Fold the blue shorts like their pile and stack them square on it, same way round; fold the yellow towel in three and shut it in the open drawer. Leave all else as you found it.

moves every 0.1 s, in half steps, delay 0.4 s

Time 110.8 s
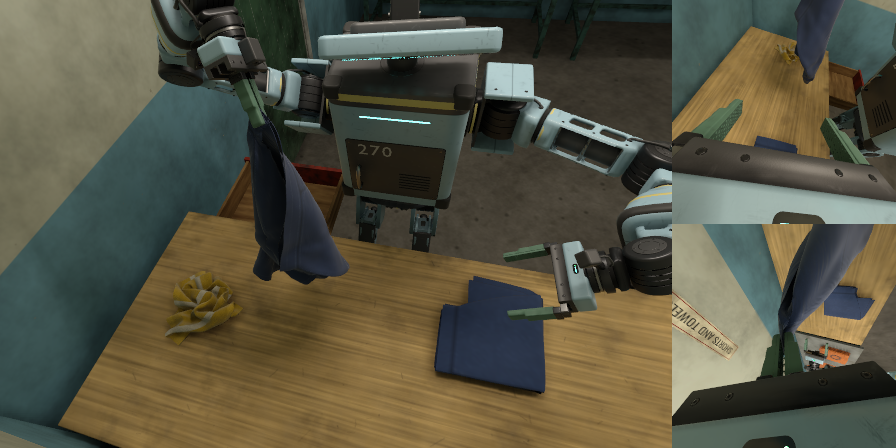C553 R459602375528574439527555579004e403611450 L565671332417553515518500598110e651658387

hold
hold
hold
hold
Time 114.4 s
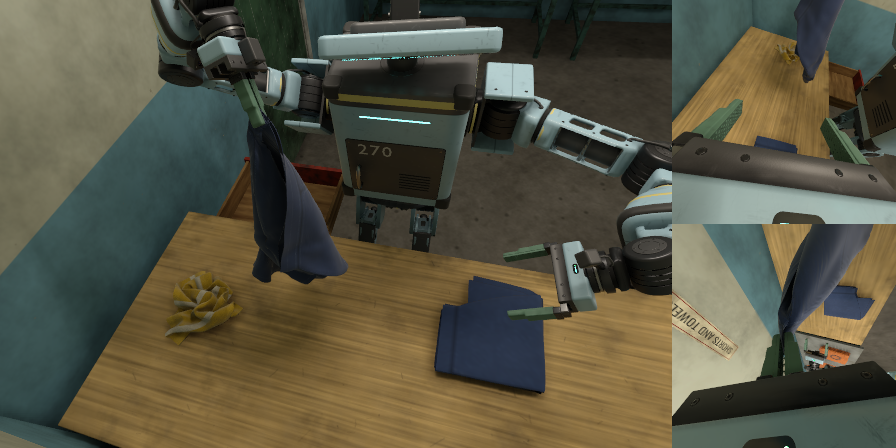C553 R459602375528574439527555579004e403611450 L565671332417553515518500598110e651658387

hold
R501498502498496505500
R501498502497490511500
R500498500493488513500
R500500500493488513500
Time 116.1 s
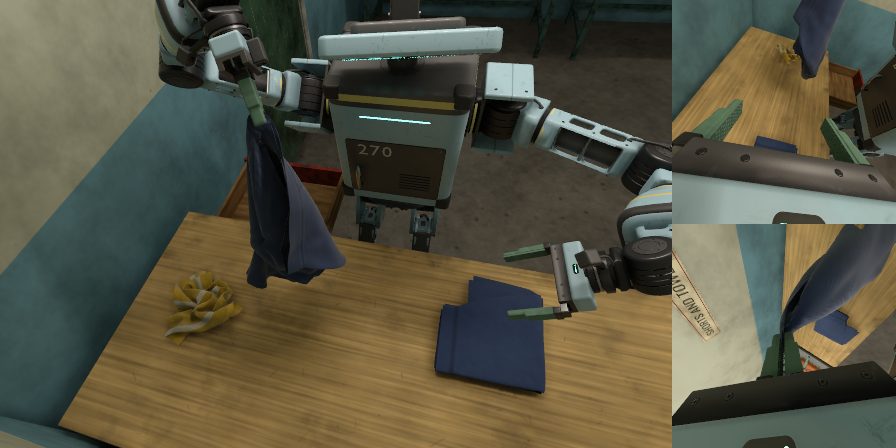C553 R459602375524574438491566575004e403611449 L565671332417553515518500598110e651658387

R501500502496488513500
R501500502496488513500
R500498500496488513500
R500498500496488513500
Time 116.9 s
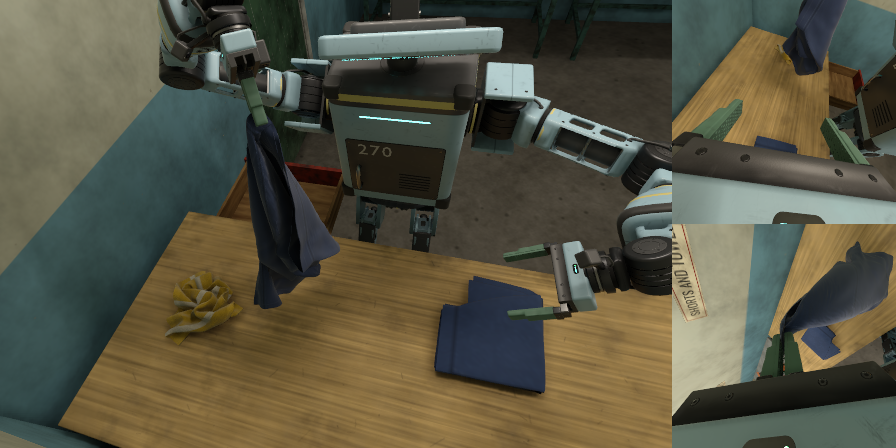C553 R459602375521575437464566566004e403611448 L565671332417553515518500598110e651658387

R499498503496488513500
R499502498496488513500
R502498499496486513500
R501498502496486513500
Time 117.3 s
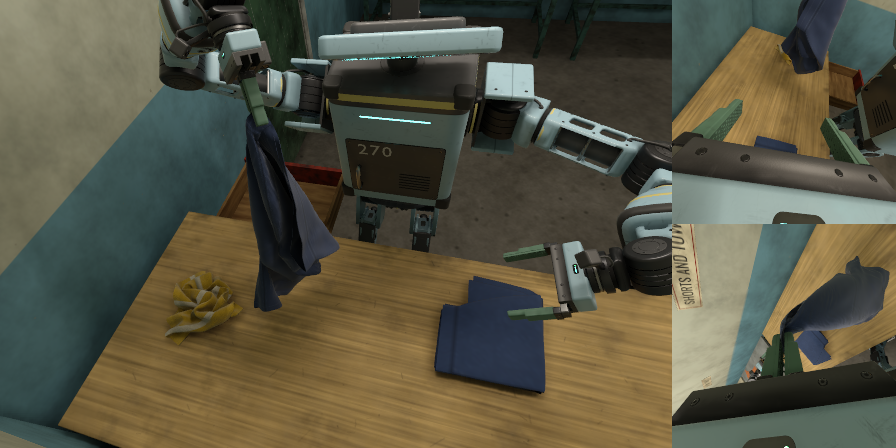C553 R459602375520575436452564560004e404611448 L565671332417553515518500598110e651658387

R500500500496488513500
R498498501496488513500
R501498502496488513500
R500500500496488513500
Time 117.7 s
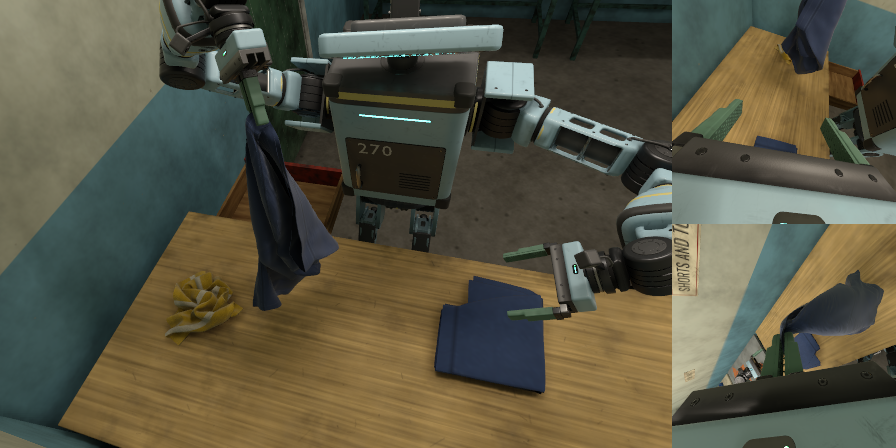C553 R459602375518575436440560553004e404611447 L565671332417553515518500598110e651658388

R500500500497488515500
R501498502496488513500
R501496502496488513500
R500498500496488513500
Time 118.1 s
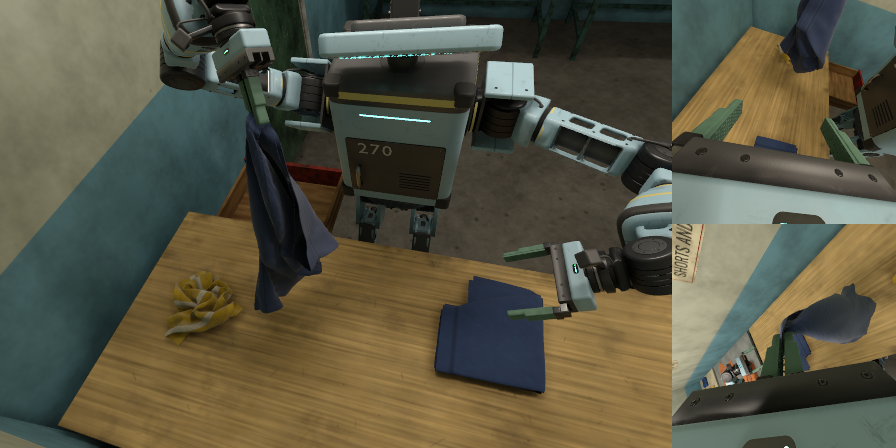C553 R459602375517574435430555545004e404611447 L565671332417553515518500598110e651658388

R500498500497492508500
hold
hold
hold
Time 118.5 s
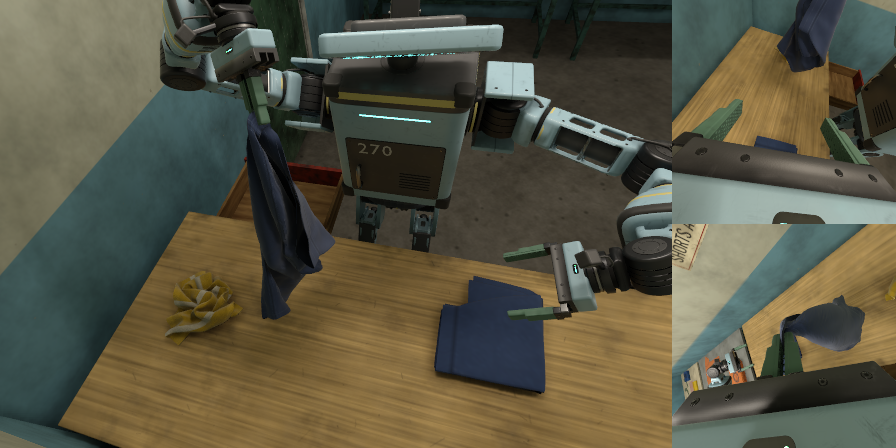C553 R459602375515574435420548537004e404611446 L565671332417553515518500598110e651658388

hold
hold
hold
hold
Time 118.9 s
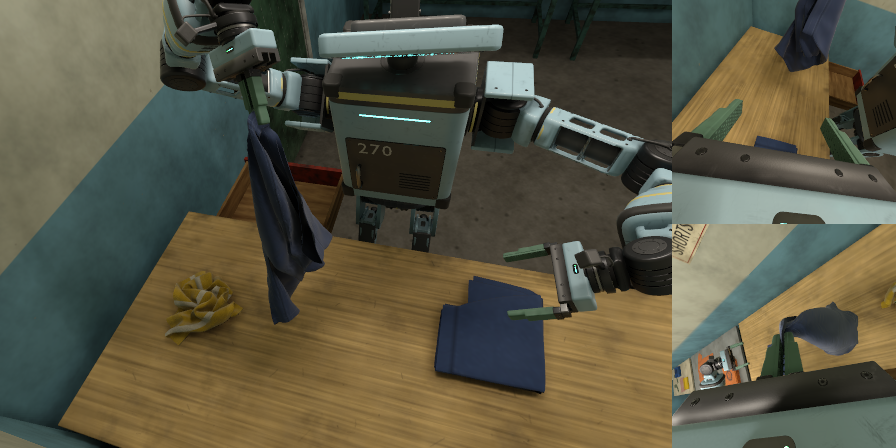C553 R459602375515574435418546533004e404611446 L565671332417553515518500598110e651658388

hold
hold
hold
hold
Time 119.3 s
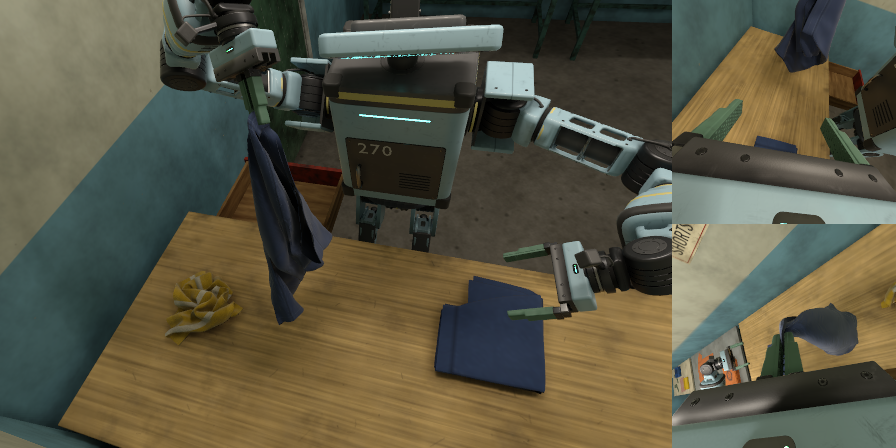C553 R459602375515574435418546533004e404611446 L565671332417553515518500598110e651658388

hold
hold
hold
hold
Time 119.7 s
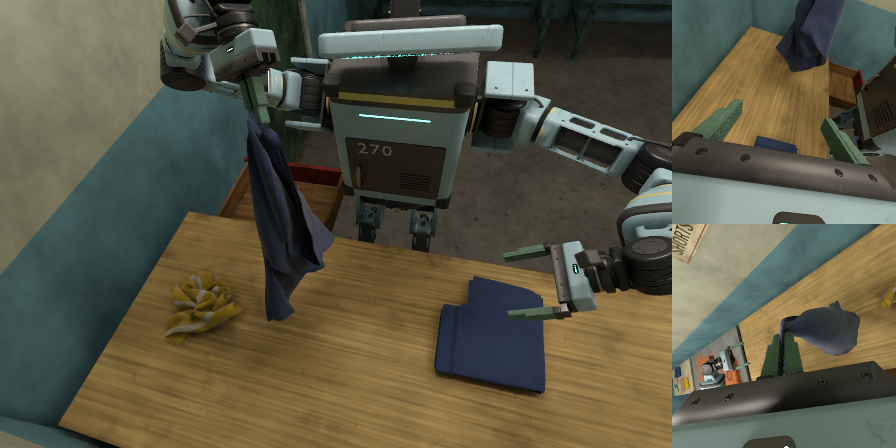C553 R459602375515574435418546533004e404611446 L565671332417553515518500598110e651658388

hold
hold
hold
hold
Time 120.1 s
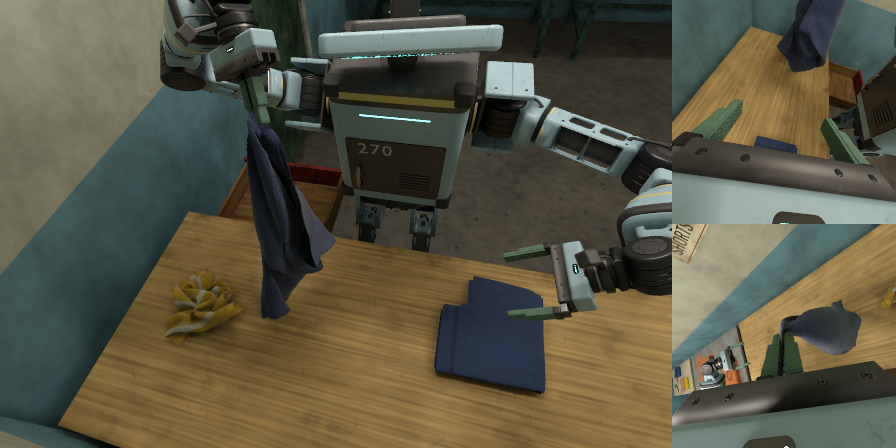C553 R459602375515574435418546533004e404611446 L565671332417553515518500598110e651658388

hold
hold
hold
hold
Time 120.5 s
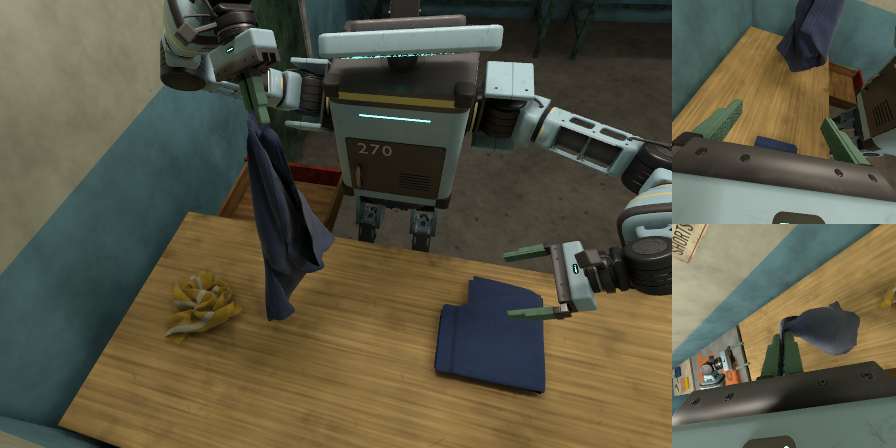C553 R459602375515574435418546533004e404611446 L565671332417553515518500598110e651658388

hold
hold
hold
hold
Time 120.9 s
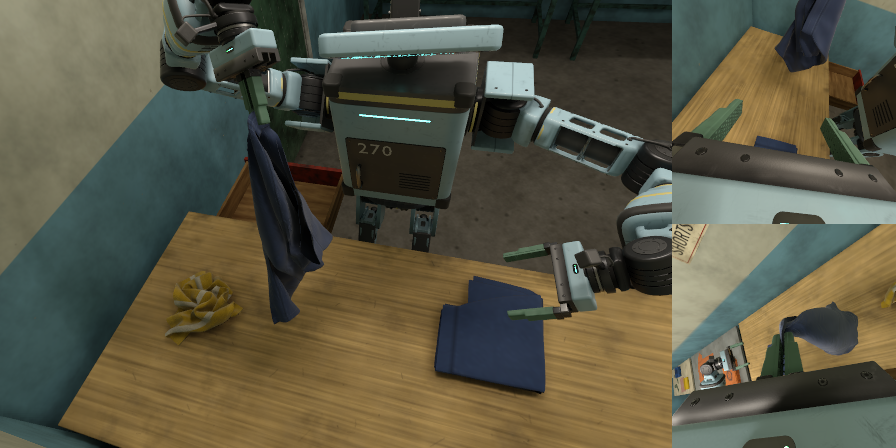C553 R459602375515574435418546533004e404611446 L565671332417553515518500598110e651658388

hold
hold
hold
hold
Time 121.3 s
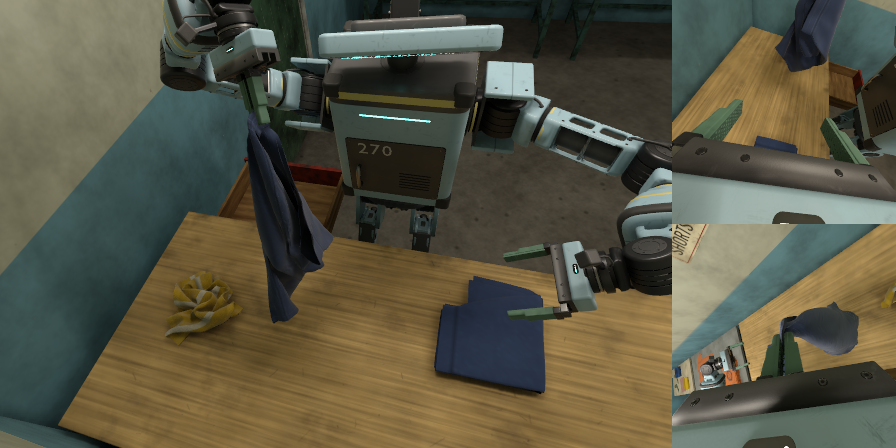C553 R459602375515574435418546533004e404611446 L565671332417553515518500598110e651658388

hold
hold
R500500504499498503500 L486500507500508500500
R501500511498494505500 L471500513500514500500
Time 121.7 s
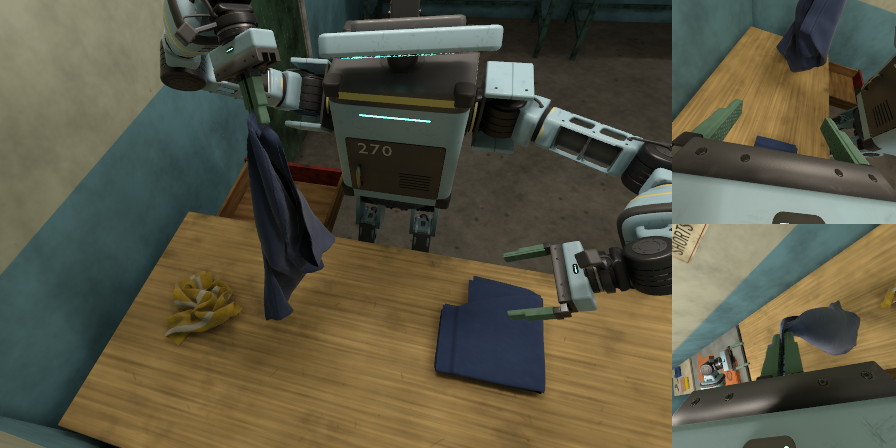C553 R459602375515574435418546533004e404611446 L565671332417553515518500598110e651658388

R500498513498492505500 L464500514501514502500
R499498512500492504500 L464500514501514502500
R501498511500494504500 L464502514500516500500
R501498511498494505500 L464502514500516500500
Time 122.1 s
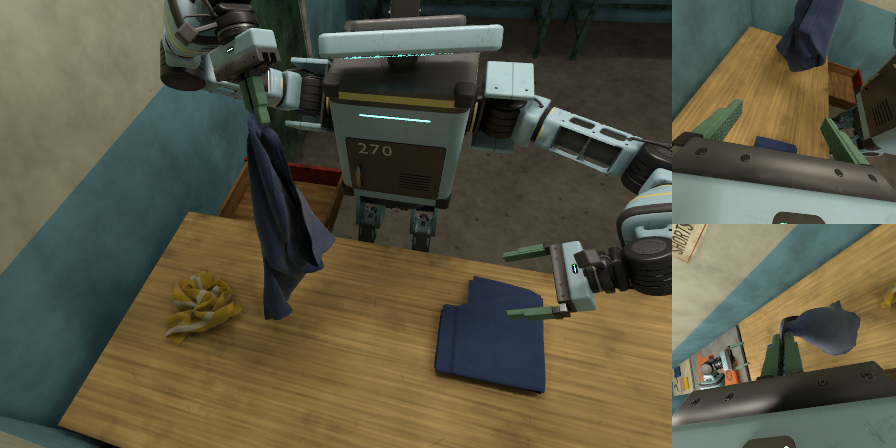C553 R459602375515574435417545533004e404611446 L564671333417553517520500598110e650658387

R502498513498492505500e497498511 L465500516501516502500
R502500513498492505500 L465500516501514502500
R502500513500494504500 L467500515500514500500
R502498513500494504500 L466498513498516501500e474494480
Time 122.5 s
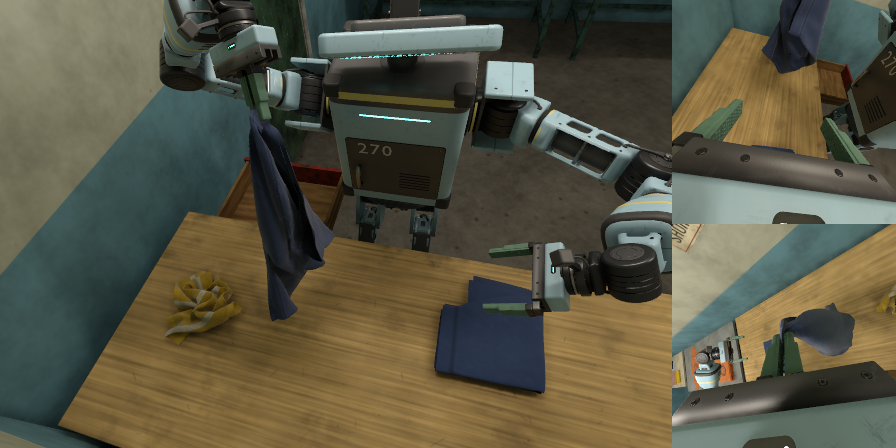C553 R459602378515575436413542528004e404611447 L555671336420553528533500594110e643659380

R501498511498492505500 L466500513499516503500e471494479
R501500511498492505500 L464502514501514502500
R502498513498494505500 L463500516500514500500
R501500511500494504500 L460502518500514500500
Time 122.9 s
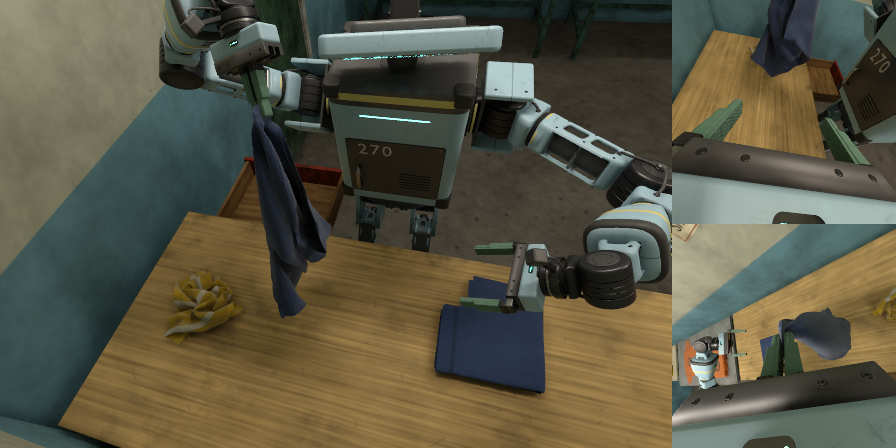C553 R460602381516575436411539523004e403611449 L547671339423552537544500590110e637659375

R501498511500492504500 L460502518500512500500
R501498511498492505500 L460502518500512500500
R502500513498494505500 L460502518501512502500
R500500513498494505500 L460502518503512501500e467496483
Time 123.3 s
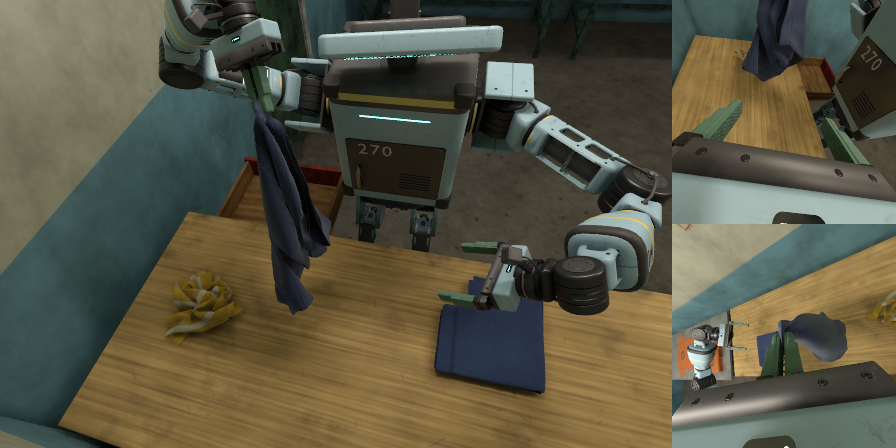C553 R460602383516575437408535518004e403612450 L539671342428551546554500584110e630659371

R500498513498492505500 L460502518500512500500
R502498513500492504500 L460502518500514500500
R503498510500492504500 L460502518500514500500
R503498510498494505500 L460502518501512502500
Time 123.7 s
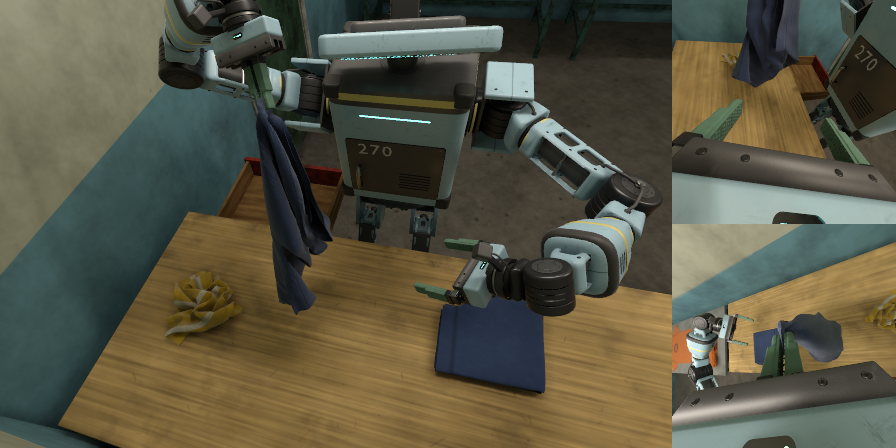C553 R460602385517576437406532513004e402612450 L531672346431551552561500580110e625660368

R501500511498494505500 L460502518501512502500
R501500511500494504500 L463502516500512500500
R499500507499496503500 L477500512
L493500504
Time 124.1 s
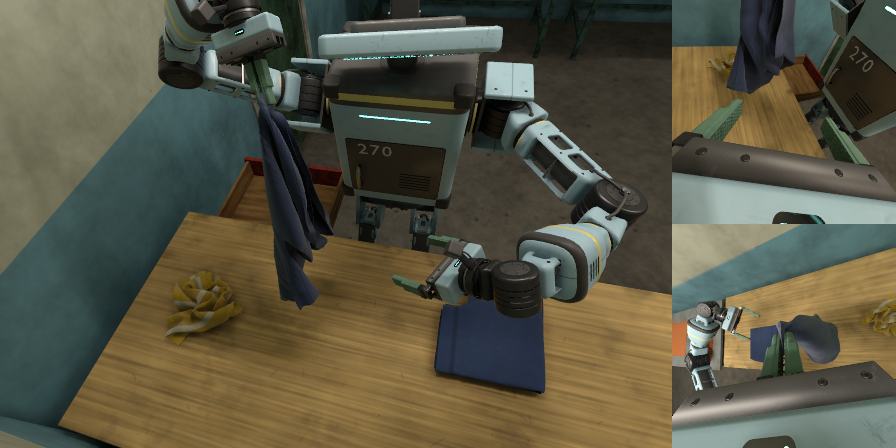C553 R461602388518576438405529508004e402612451 L522672350437551559568500573110e616659364

hold
L502500499
hold
hold
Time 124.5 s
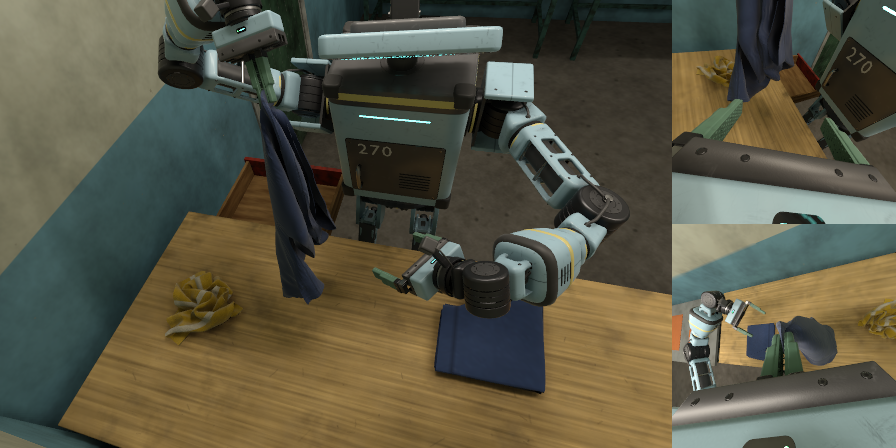C553 R461602390518577438404526504004e401612451 L515672353442550564574500567110e609660362

hold
hold
hold
hold
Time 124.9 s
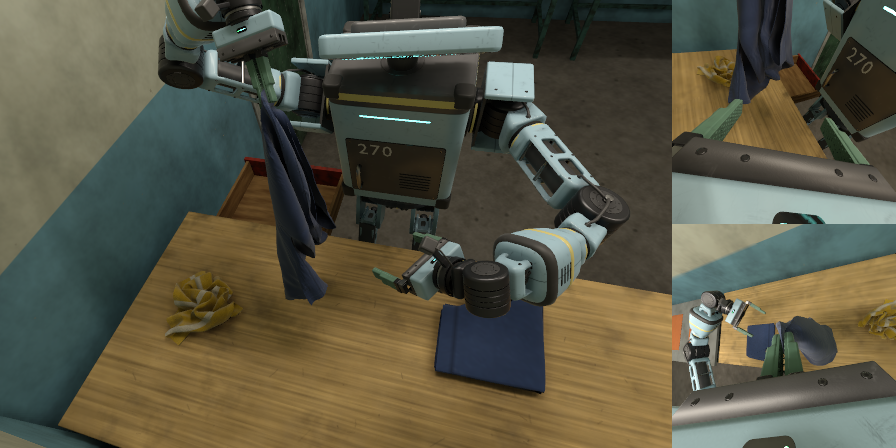C553 R461602390518577438403526504004e401612451 L515672353441550564574500568110e609660362

hold
hold
hold
hold
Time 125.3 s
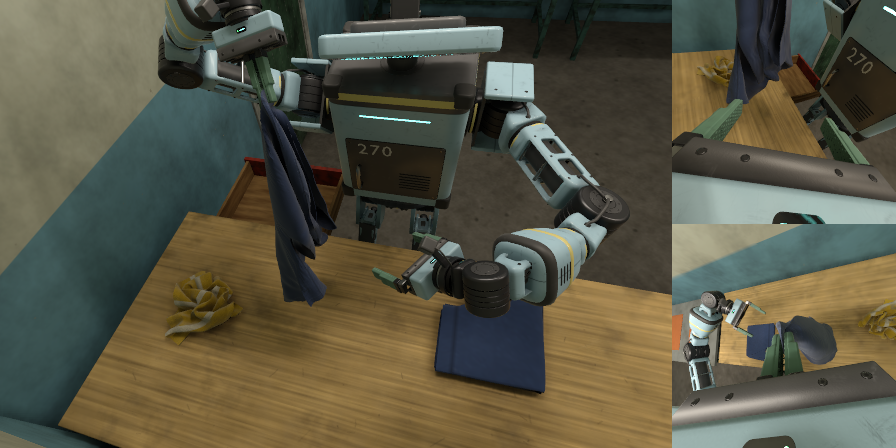C553 R461602390518577438404526504004e401612451 L515672353441550564574500568110e609660362

hold
hold
hold
hold
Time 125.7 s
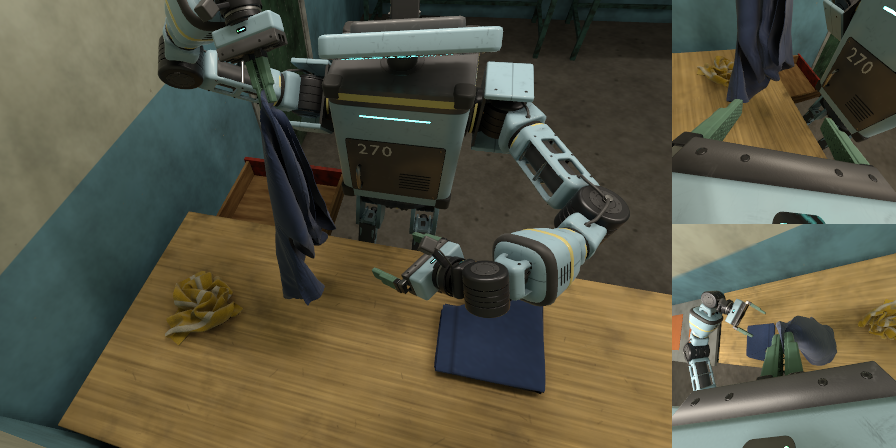C553 R461602390518577438404526504004e401612451 L515672353441550564574500568110e609660362

hold
hold
hold
hold
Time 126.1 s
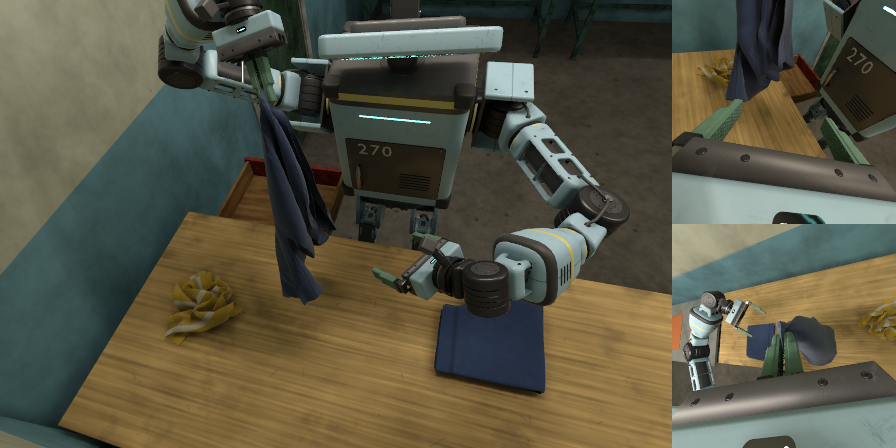C553 R461602390518577438404526504004e401612451 L515672353441550564574500568110e609660362

hold
hold
hold
hold
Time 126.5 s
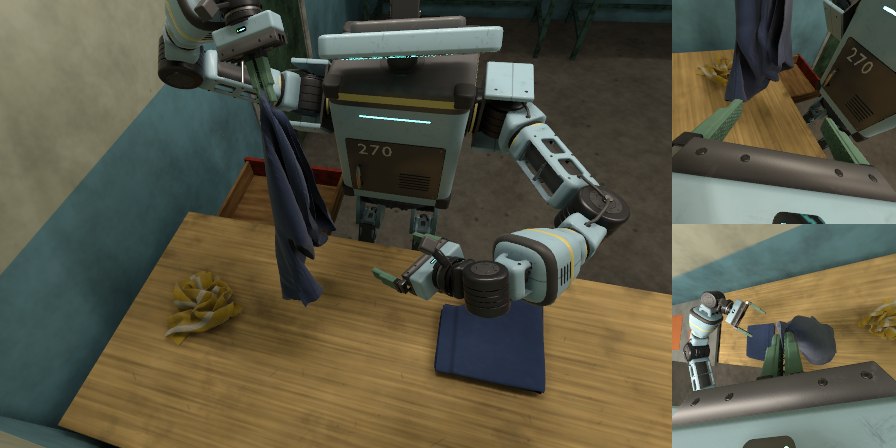C553 R461602390518577438404526504004e401612451 L515672353441550564574500568110e609660362

hold
hold
hold
hold
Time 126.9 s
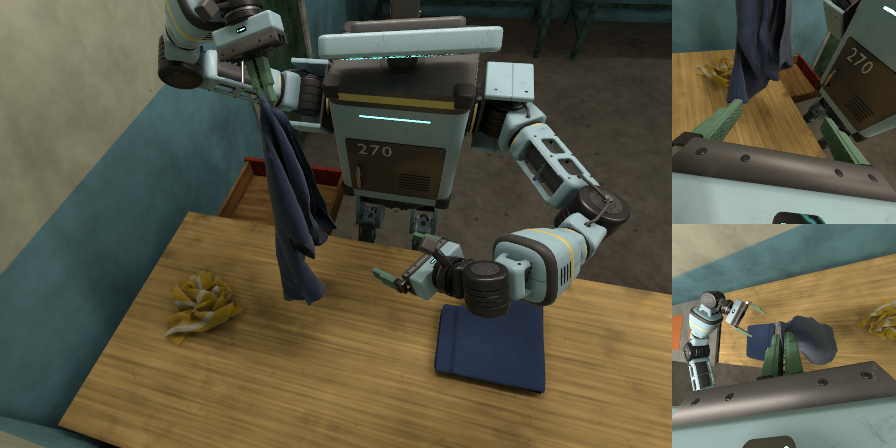C553 R461602390518577438404526504004e401612451 L515672353441550564574500568110e609660362

L482504514504504503490e487498497
L464508525505508504480
L456508532505510504500
L456508532506510504488
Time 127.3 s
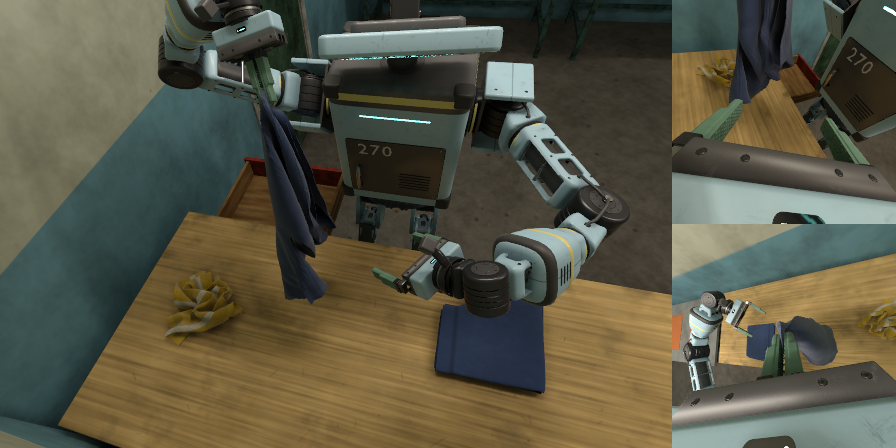C553 R461602390518577438404526504004e401612451 L515672353441550564574500568110e609660362

L457508531506508504500
L458508528505508504490
L457508531505510504500e456528498
L461508529506508504500e457536500
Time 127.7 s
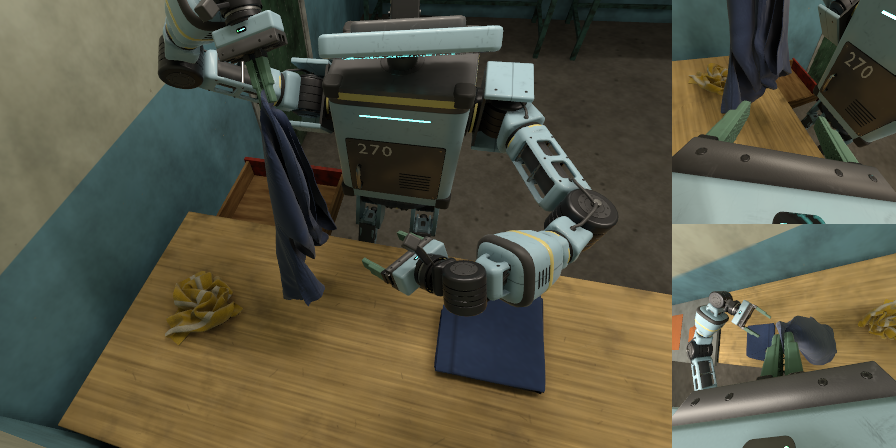C553 R461602390518577438404526504004e401612451 L507674359444546569578500563084e604661361

R500498500 L475506517504504503500e475524499
hold
hold
hold
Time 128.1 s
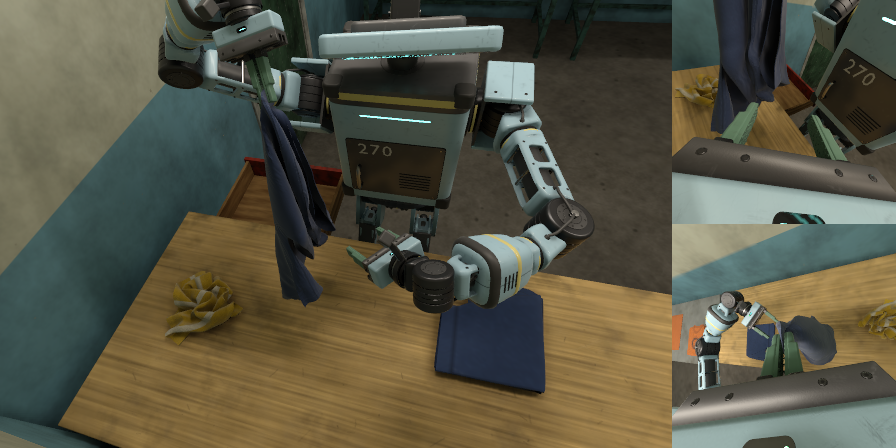C553 R461602390518577438403526504004e401612451 L498676365448542574582500557070e595665360

hold
hold
hold
hold
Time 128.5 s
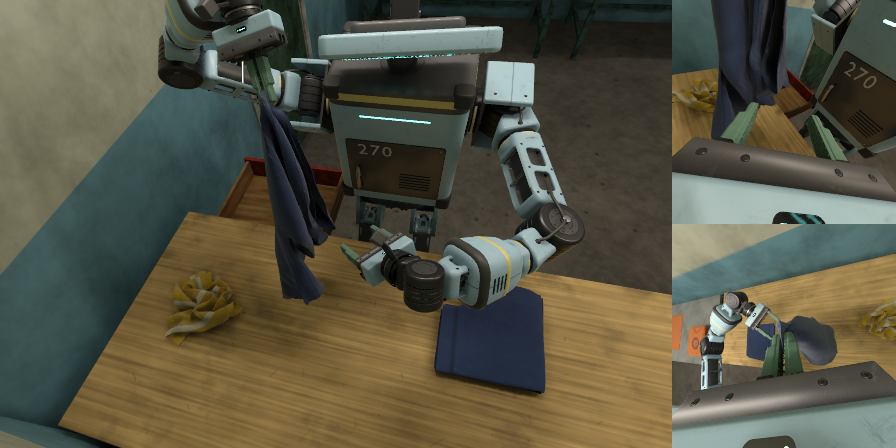C553 R461602390518577438404526504004e401612451 L496676367448541575582500557070e591668360

hold
hold
hold
hold
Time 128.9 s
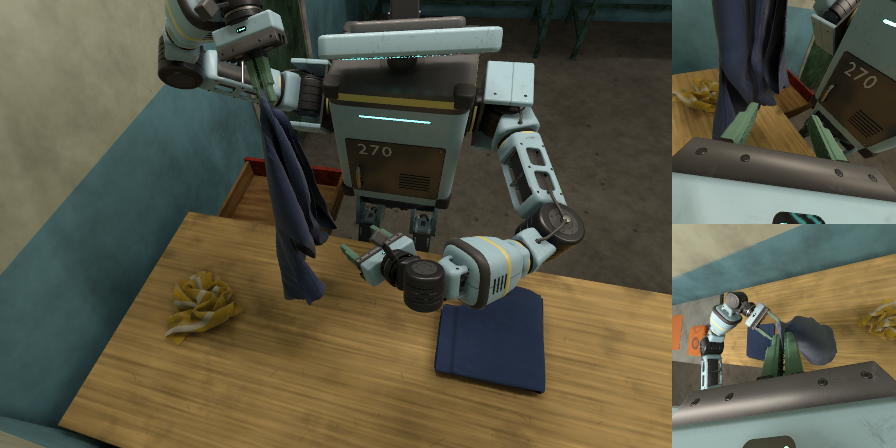C553 R461602390518577438404526504004e401612451 L496676366448541575582500557070e591668360

hold
hold
hold
hold
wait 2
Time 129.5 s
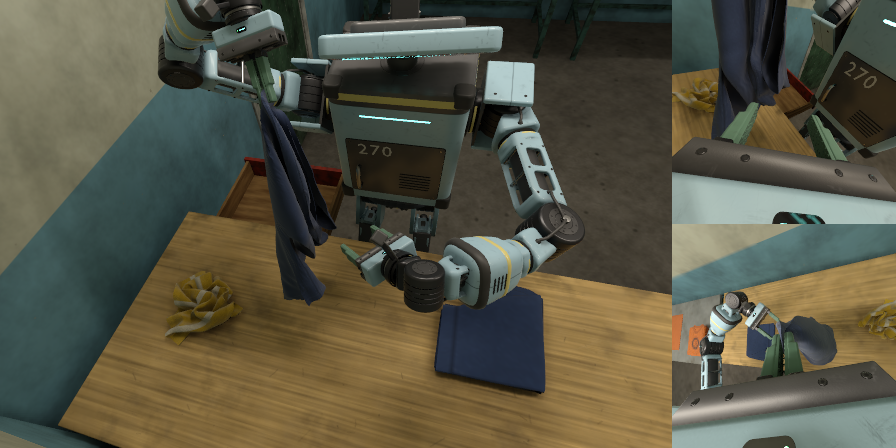C553 R461602390518577438404526504004e401612451 L496676366448541575582500557070e591668360

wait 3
L486504512502504499500
L472508524503506501503
L464508530501508502500
L465508529501508502505
L468508530503508501500
L468508530503508501500
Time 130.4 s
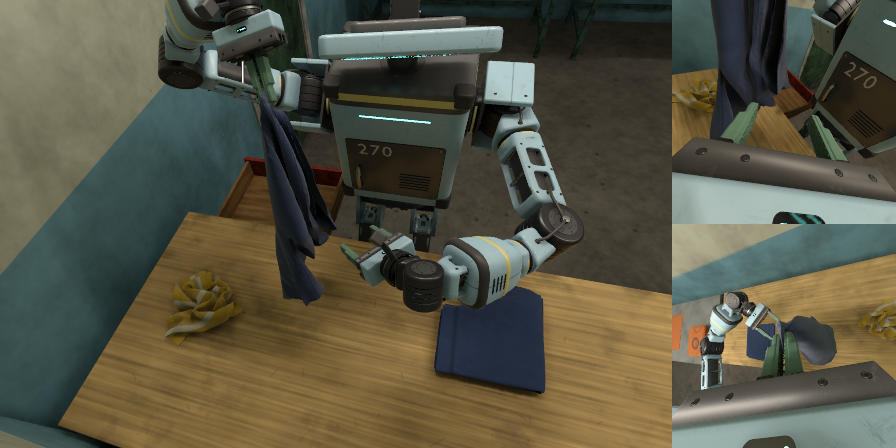C553 R461602390518577438404526504004e401612451 L495676367449540576583500556070e590669360

L467508528503508501500e464500505
L469508527503506501500
L481504516
L494504505500502500500
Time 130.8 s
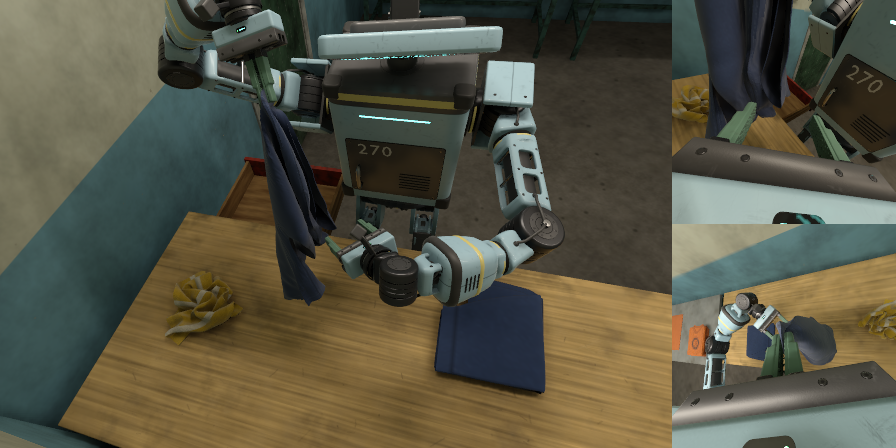C553 R461602390518577438404526504004e401612451 L487678374453539580586500551075e582671360

hold
hold
hold
hold
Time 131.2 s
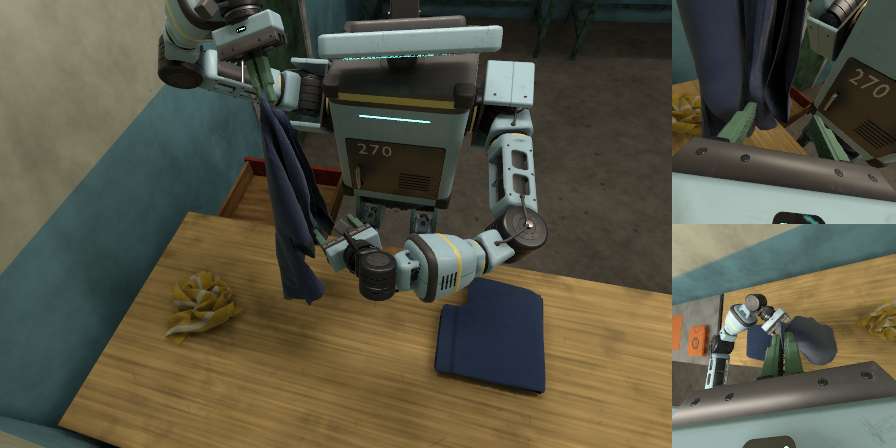C553 R461602390518577438404526504004e401612451 L481680379457537582588499547075e576671361

L500498500
hold
L500498500
hold
hold
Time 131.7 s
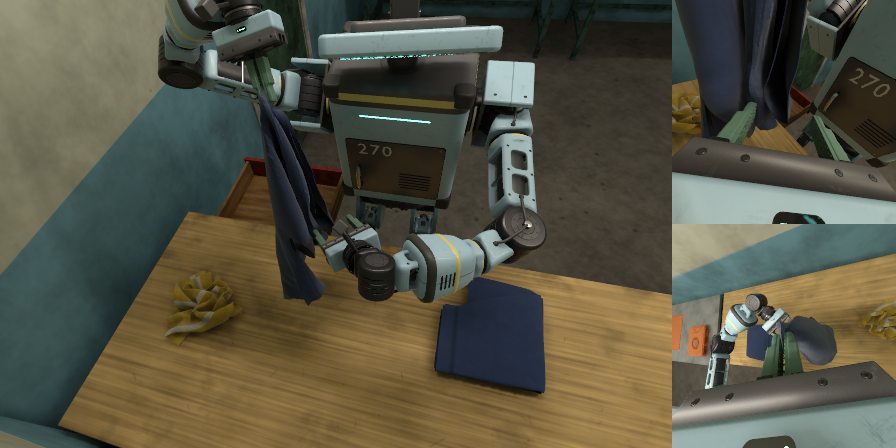C553 R461602390518577438404526504004e401612451 L481680379457537583589500546075e575671361

hold
L497506511500500500497
L492510520500500500494
L490512523
L490512523500500500497
L490512525
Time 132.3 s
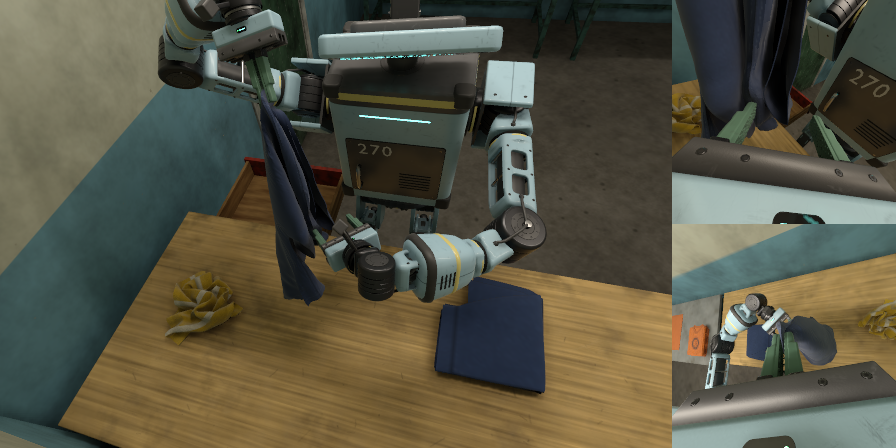C553 R461602390518577438404526504004e401612451 L481680379457537582589500546075e575671361

L491510522
L496506513
hold
hold
